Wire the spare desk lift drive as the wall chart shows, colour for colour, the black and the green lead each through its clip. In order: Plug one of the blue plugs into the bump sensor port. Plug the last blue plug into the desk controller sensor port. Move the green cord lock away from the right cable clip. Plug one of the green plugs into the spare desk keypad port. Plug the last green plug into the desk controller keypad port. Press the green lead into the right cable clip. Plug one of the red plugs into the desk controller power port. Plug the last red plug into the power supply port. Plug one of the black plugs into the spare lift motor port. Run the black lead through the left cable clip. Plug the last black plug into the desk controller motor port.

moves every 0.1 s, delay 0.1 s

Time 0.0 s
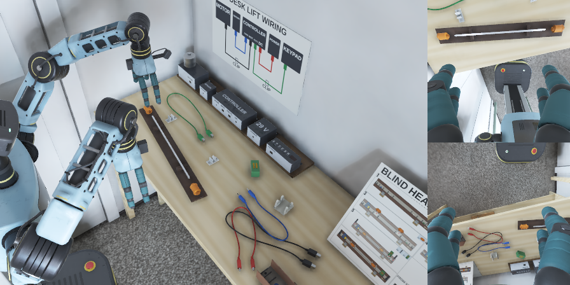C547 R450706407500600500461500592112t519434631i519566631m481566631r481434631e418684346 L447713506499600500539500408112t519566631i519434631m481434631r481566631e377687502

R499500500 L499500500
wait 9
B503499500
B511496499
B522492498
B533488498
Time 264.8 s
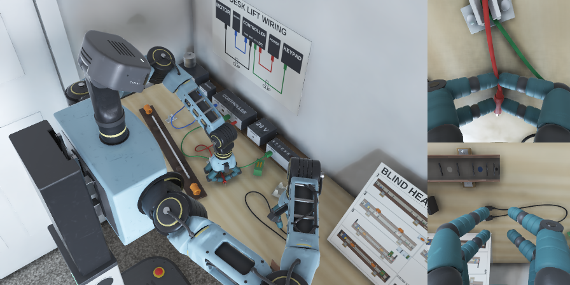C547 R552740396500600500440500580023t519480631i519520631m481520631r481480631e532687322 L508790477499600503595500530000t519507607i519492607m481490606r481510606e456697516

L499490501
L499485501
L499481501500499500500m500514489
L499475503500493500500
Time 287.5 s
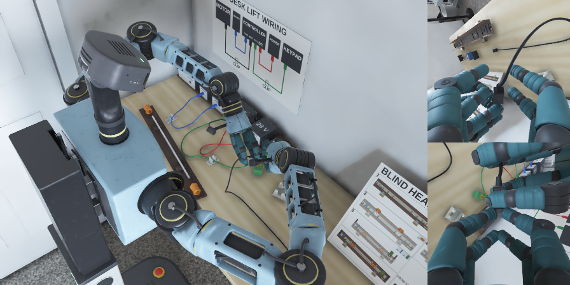C547 R542725447484567573486425565001t519492630i519510630m481504630r481495630e540685331 L526727445533574441485566574023t519520631i519481631m481480631r481520631e446678522

Rt500521488 Lt500495500i500506500m500505500r500495500
Lt500495500i500506500m500505500r500495500
Lt500495500i500506500m500505500r500495500
Lt500495500i500506500m500500499r500498500
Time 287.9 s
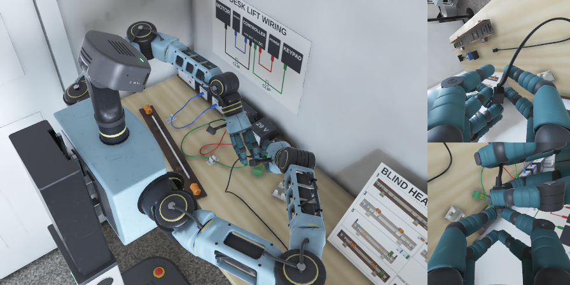C547 R542725447484567573486425565001t519492630i519510630m481504630r481495630e540685331 L526727445533574441485566574010t519514631i519488631m481485631r481515631e446678522

Lt500495500i500506500m500500499r500500499
Lt500495500i500506500
Lt500495500i500506500
Lt500494500i500506500m500500501
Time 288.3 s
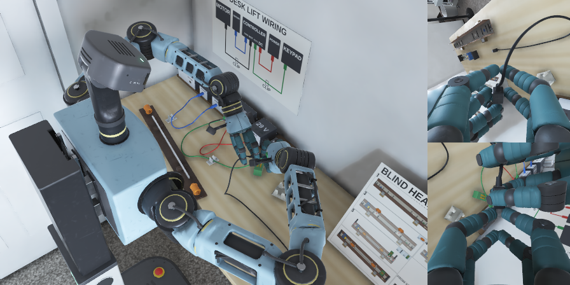C547 R542725447484567573486425565001t519492630i519510630m481504630r481495630e540685331 L526727445533574441485566574000t519508631i519494632m481484631r481515631e446678522

Lt500494499i500506499m500500501r500501500
Lt500493499m500501500
Lt500491496i500514493m500511496r500491497
Lt500483490i500526484m500524489r500478490
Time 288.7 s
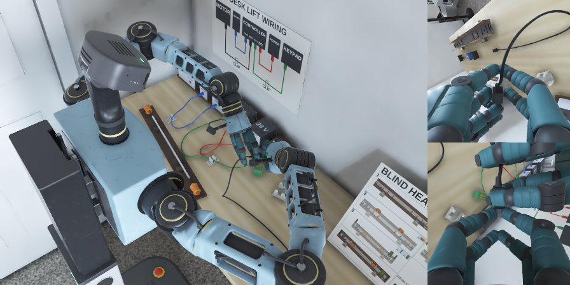C547 R542725447484567573486425565001t519492630i519510630m481504630r481495630e540685331 L526727445533574441485566574000t519506633i519494633m481483632r481515631e446678522

Lt500475484i500537473m500535480r500467481
Lt500474482i500539469m500536477r500466478
Lt500475484r500467479
Lt500475484r500467479
